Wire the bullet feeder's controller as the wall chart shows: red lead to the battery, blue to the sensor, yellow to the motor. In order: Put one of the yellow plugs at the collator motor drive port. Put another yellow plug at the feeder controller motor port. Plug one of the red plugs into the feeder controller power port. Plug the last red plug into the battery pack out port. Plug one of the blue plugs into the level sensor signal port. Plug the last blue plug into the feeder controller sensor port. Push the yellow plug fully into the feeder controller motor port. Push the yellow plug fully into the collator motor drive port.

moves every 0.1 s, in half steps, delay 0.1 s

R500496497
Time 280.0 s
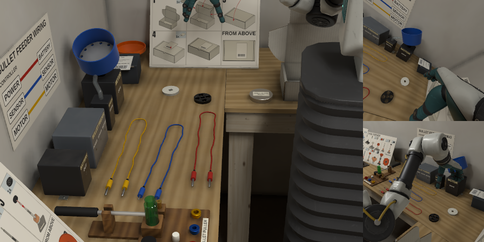C533 R512633619500600500402500522096t515488623i521606624m504606625r487607622l472604602e605625611

Rm500498500
Ri498500500m500481499r500489501l500498501
Ri496500500m500456485r500458494l502476507
Ri495500500m502444462r502436467l506446496
Rm502458456r503448447l507438468
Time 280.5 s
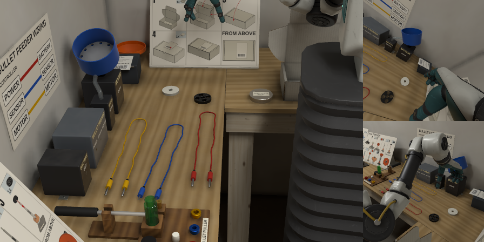C533 R512633619500600500402500522086t515488623i518605624m504573618r487578620l473590608e605625611

Ri498500500m502482468r502476456l504462454
Rl502488463
Rm500499494l500500484
Rt500501500i500499500m500500496r500501495l501500494
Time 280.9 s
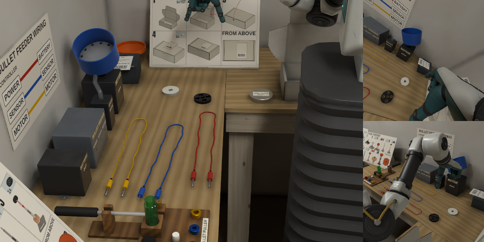C533 R512633619500600500402500522072t515488623i516605624m506544578r490540571l478539563e605625611

R503504497500504500500t500511501i500489501
R507512498497512500500t500514501i500488501m500500498
R513520498496520499500t500514499i499485495
R518526498493526499500t500511493i500486488
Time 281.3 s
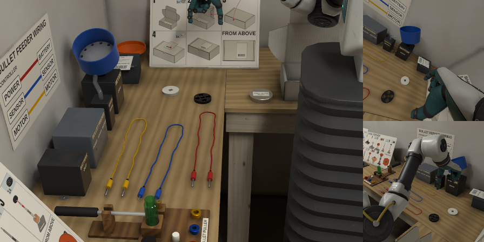C533 R513635619500600499404501527054t515499624i516594625m506544575r490540566l479539559e606626611

R523532500493532499500t500513485i500486483
R525534500492534500500t500511485i501489488
R528534500493536502500t501511489i501490494
R528534500493536502500t501511495i501490499
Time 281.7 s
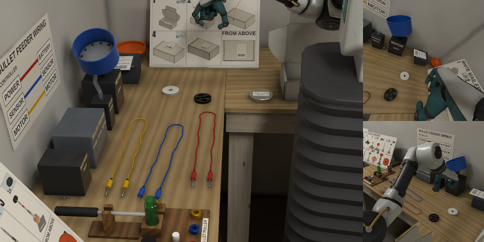C533 R518642619499600493412503548030t516515610i516576608m506544574r490540566l479539559e612628609

R528532500494536503500t501508498i501495500
R530530498494536503500t501503499i501495500
R531530500496536504500
R531528500496536504500
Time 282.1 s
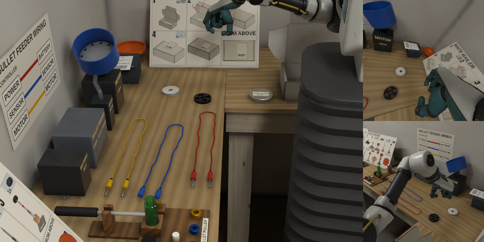C533 R524649619495599489428504569017t517523606i517568608m506544574r490540566l479539559e620630607

R534526500496536507500t500503500
R534524500496536507500
R534522500497534509500t500504500
R535522498496534510500t500500499i500498499
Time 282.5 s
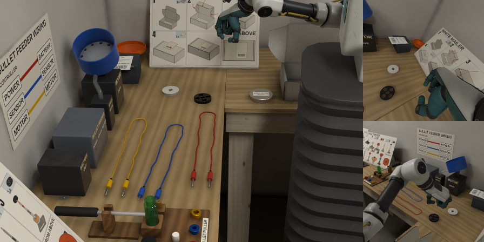C533 R531655620487598488447503585014t517526606i518566608m506544574r490540566l479539559e628630604

R537518497497534511500t500504498i500494497m500500497r500500497l500501498
R537516497499534513500t500501500i499501500m501500500r500499500l500501500
R534514497499534513500m500500501r500500501l500500501
R533512498499532513500i499503501r500500501
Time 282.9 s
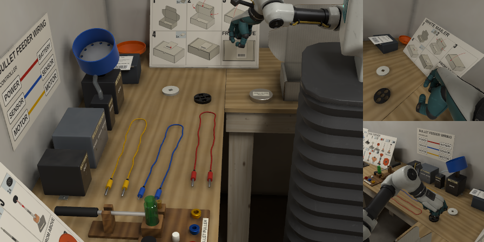C533 R539659620475597491469501595010t517528606i518564607m506543573r490540565l479540559e637629602

R530508498500526511500
R525504497499522510500
R514502497500514506500
R506500497
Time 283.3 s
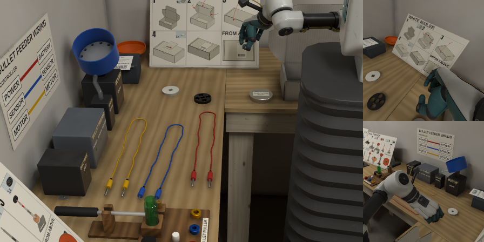C533 R544661620466594496487500599012t517528606i517566607m506543574r490540566l479539560e643628600

hold
R497498497500500500500
hold
hold
hold
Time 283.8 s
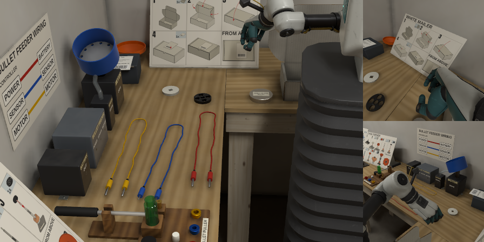C533 R545661620466594496488500599012t517528606i517566607m506543574r490540566l479539560e644628599

hold
R496498496
R494496494
hold
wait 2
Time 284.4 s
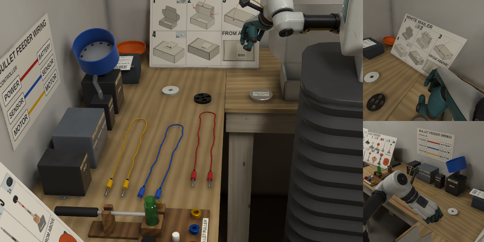C533 R545661620466594496488500599012t517528606i517566607m506543574r490540566l479539560e644629598

B500501503
B500503511
B500506521
B500509532
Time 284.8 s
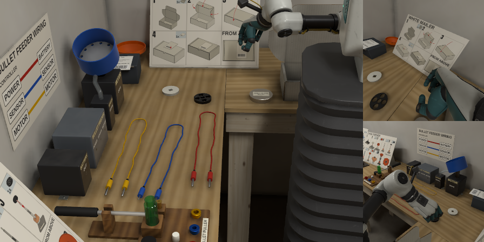C533 R542661618466594495486500599012t517528606i517566607m506543574r490540566l479539560e642629598

B500511542
B500514551
B500516558
B499518565
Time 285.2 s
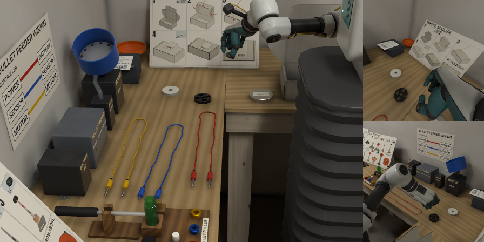C533 R526661603467594491473500596012t517528606i517566607m506543574r490540566l479539560e630630597

B499519570
B499520575
B499521578
B499522579
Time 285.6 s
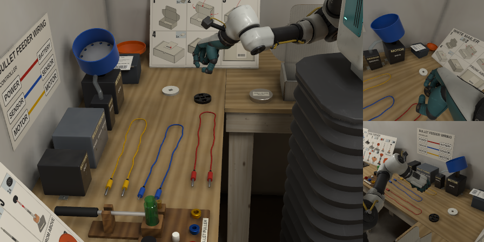C533 R505661575470594484452500588012t517528606i517566607m506543574r490540566l479539560e608629592

B499522579
B499521576
B499520573
B499518567
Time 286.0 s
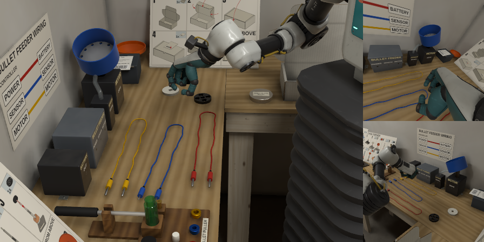C533 R490661540475594477433500574012t517528606i517566607m506543574r490540566l479539560e586629581

B499516561
B500514553
B500512545
B500510535
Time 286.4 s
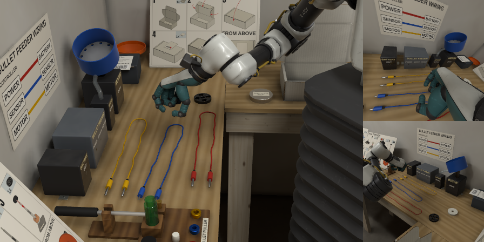C533 R485661515478594473422500563012t517528606i517566607m506543574r490540566l479539560e571629569

B500507525
B500504514
hold
hold
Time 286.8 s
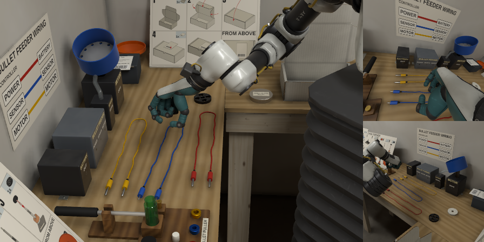C533 R484661502481594472417500556012t517528606i517566607m506543574r490540566l479539560e565629563

R483510497500494500500 B500500500
R463524495500488500500
R445536494500484500500
R433544494500480500500
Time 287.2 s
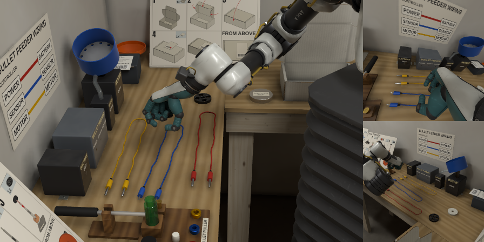C533 R479664502482594471414500551012t517528606i517566607m506543574r490540566l479539560e563628564

R424552495500476500500
R421558495500474500500
R429566492501470501500
R445574488500468503500
